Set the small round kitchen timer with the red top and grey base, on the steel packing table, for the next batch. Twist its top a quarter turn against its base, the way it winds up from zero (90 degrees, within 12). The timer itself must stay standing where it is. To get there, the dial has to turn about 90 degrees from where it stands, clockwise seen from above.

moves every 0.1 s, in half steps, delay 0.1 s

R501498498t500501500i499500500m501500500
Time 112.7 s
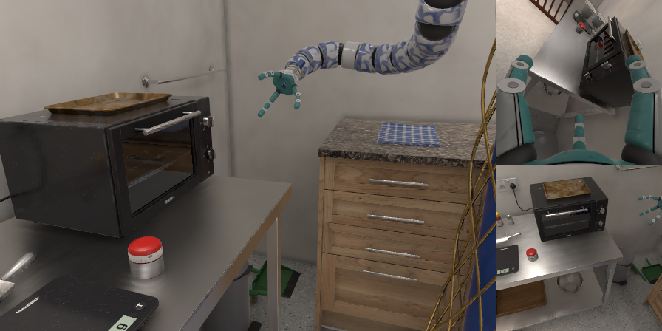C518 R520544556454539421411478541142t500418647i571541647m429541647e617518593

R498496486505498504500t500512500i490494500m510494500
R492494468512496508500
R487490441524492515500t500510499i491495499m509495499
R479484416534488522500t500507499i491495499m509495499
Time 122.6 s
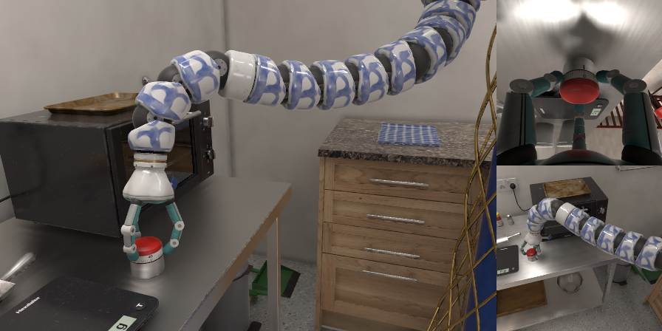C518 R450590408491596472568486429059t500463647i532519647m467520647e518521454

Rt500522492i474485488m528483487
hold
hold
R503502499m527484488
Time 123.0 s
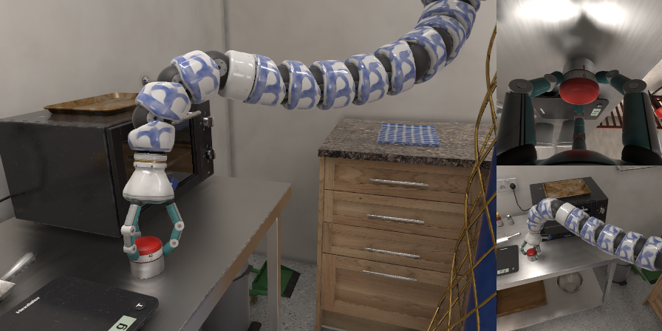C518 R450590408491596472568486429057t500464646i531518646m468519646e518521454

R503508499
R503512499
R504514500500502500500
R504514500500506500500
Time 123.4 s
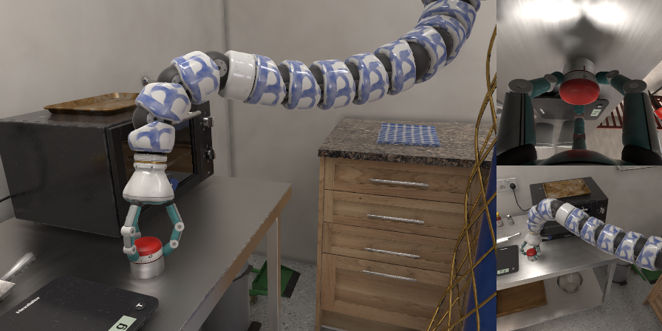C518 R450590408491596472568486429056t500465646i531518646m467519646e518521454

R504514500500514500500
R504514500500528500500
R505514498500540500500
R505514498498552499500e533508480
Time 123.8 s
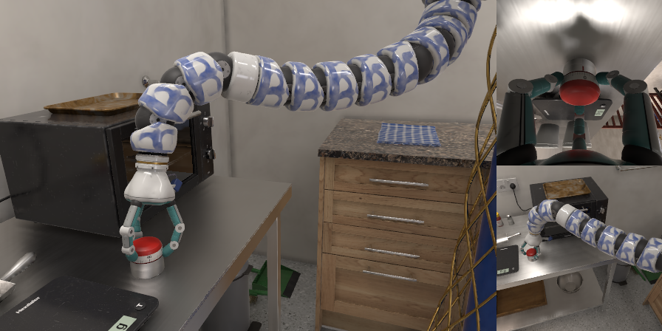C518 R450591408488596473561486422056t500465645i530519645m467519646e519522453

R505514498498562499500
R506514496500568500500
R508514497500570500500
R506514496500572500500
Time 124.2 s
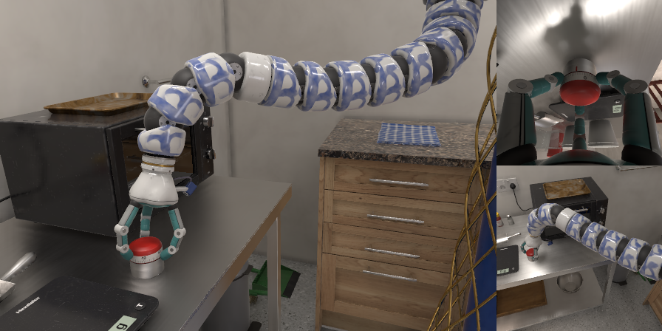C518 R450591408480596478532485406056t500466645i530519645m467520646e525522449

R506514496500572500500
R506514496500572500500e531464435
R506514496500572500500
R506514496502572501500
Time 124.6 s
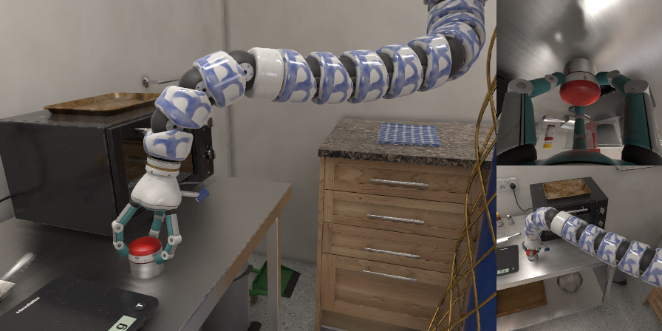C518 R450591408473596487493485401056t500466645i531519645m467520646e530518441

R506514496502572501500
R504514495500572500500
R504514495500570500500
R504514495500564500500
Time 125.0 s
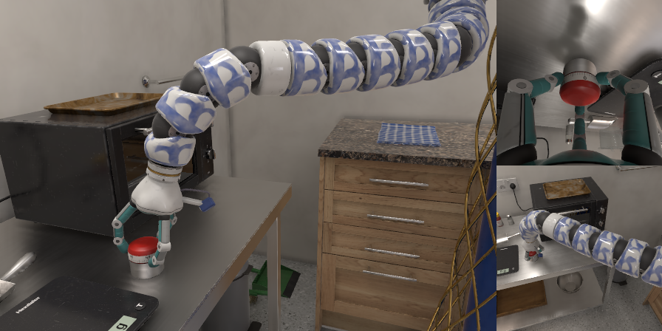C518 R450591408471596499455485412056t500466645i530519645m467520646e532512432

R502514496500556500500
R502514496500546500500
R502514496500534500500
hold
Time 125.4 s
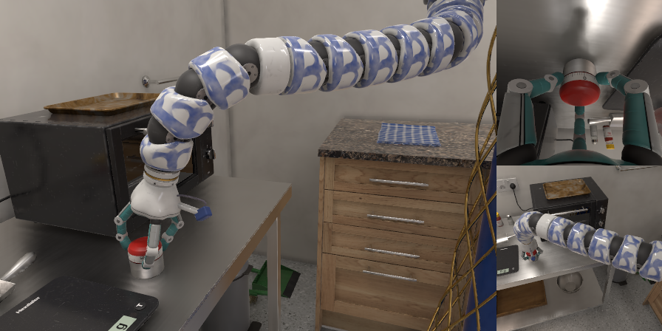C518 R450591407472596508431485429056t500466645i530518645m467520646e530510428

hold
hold
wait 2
R504508500t500510497i487492496m515491496
R504502500t500501500i499500500m500500501
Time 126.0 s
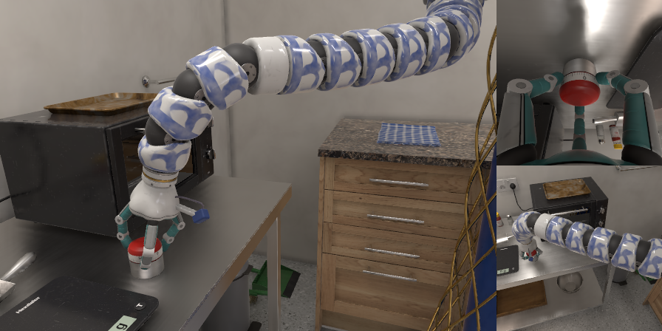C518 R450591407473596509427486433056t500465645i530518645m467520646e529510427

R504498500t500498500i502501500m498501500
R503494499t500496500i503502500m497502500
R502488501t500489501i510505501m492505500
R504486500t500476501i520511501m482510500
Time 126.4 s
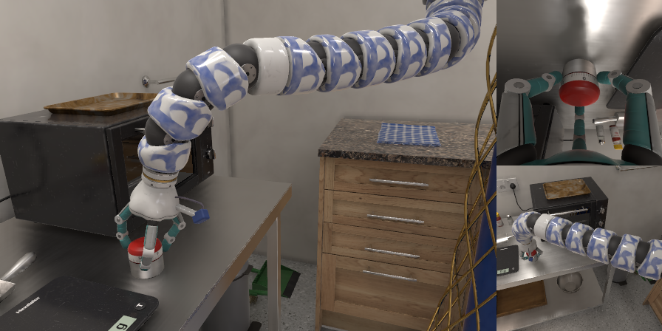C518 R450591407473596509427486433063t500461645i533520645m464522646e530510427

R504480500499500502500t500481501i517509501m486508500
R506474501497500503500t500489500m491504500
R507462503491498505500
R512452508486496507500e534482517
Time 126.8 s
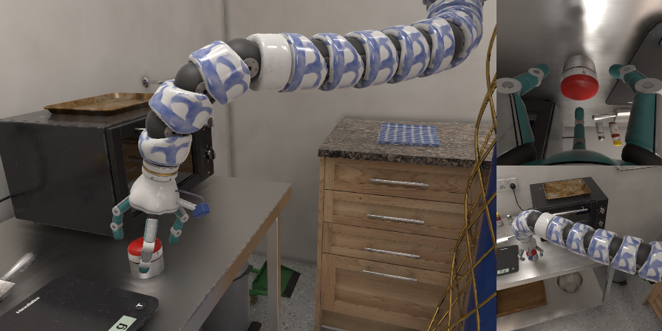C518 R451587407472596508427484433101t500441646i550529646m449529647e531509427

R515448511483494510500e542494530
R518446513480494511500e547498541
R519448515480494511500e545508551
R511448516480496511500e531514558
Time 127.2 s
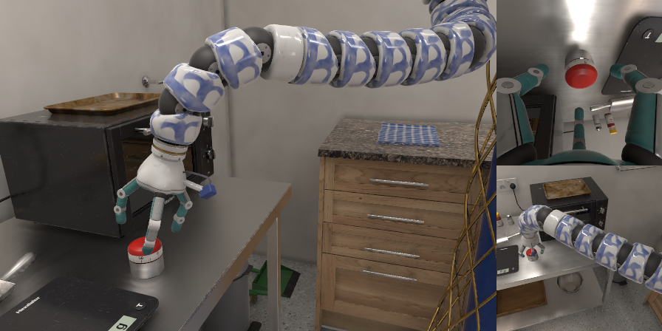C518 R453580409467594497430474433102t500441646i551530646m449529647e538508432

R500454515484498511500e511530564
R495464511488500508500e493542569
R504480506493498506500e484554570
R522498501496494500500e484554570
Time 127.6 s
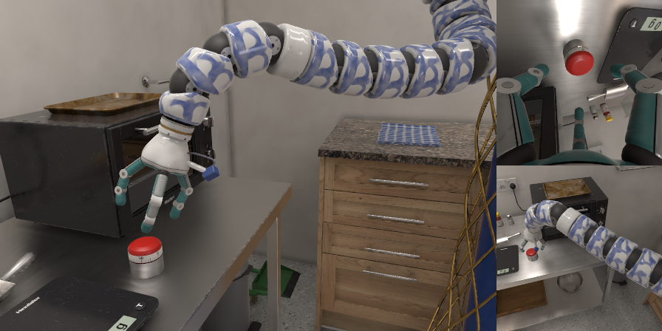C518 R452572411462592489432464436102t500441646i551530646m449529647e541512442

R524502500496494500500e488544560
R519498502496496500500e491528549
R514494504495498502500e494518539
R510490502495496502500e496510533
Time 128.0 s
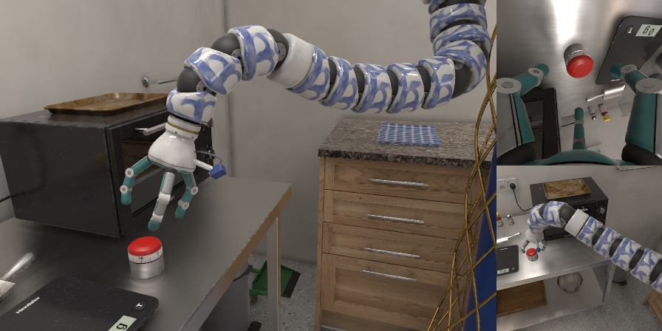C518 R455572411462591486434463435102t500441646i551530646m449529647e540519452

R507490503495496502500e493510534
R507488503493498501500e490510537
R507486503492498503500e490510537
R509488504e490512537
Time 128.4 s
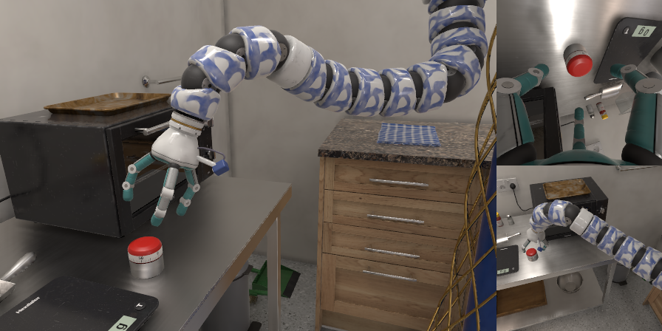C518 R456570412461590482436460435102t500441646i551530646m449529647e539521458

R512484508491496505500e490512552
R516478514486496507500e487518584
R523472517483494508500e483522602
R524472515483494508500e484520594
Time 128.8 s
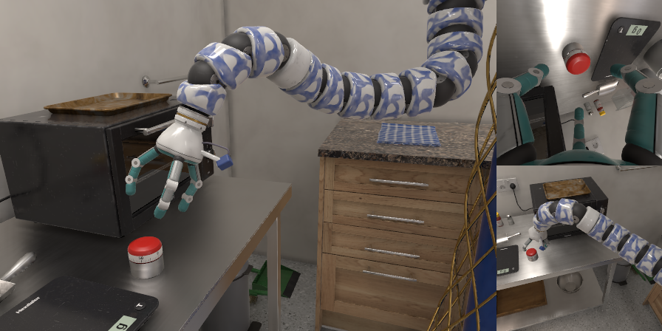C518 R458567413458588477438454436102t500441646i551530646m449529647e537523467

R521482512487494505500e488518571
R514488504
R509492500
hold
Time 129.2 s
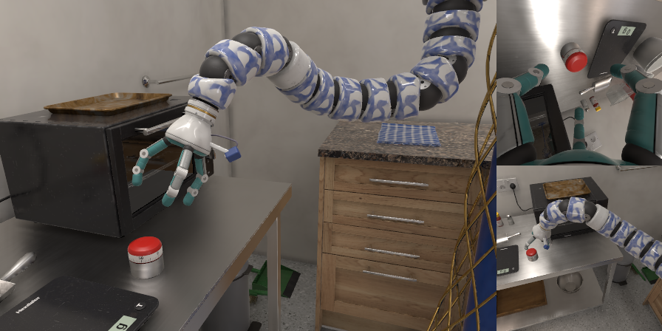C518 R461565414456585470441448438102t500441646i551530646m449529647e535526480

hold
hold
hold
hold
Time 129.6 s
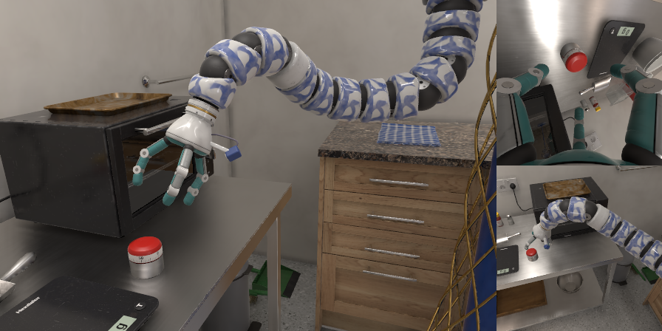C518 R461565415457585470441448438102t500441646i551530646m449529647e535526481

R503498499
hold
hold
hold
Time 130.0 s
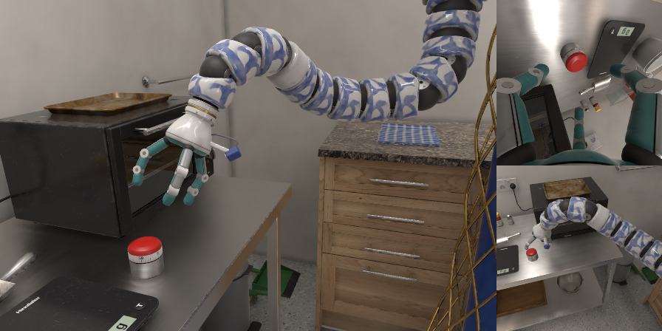C518 R461565415457585470441448438102t500441646i551530646m449529647e535526481

hold
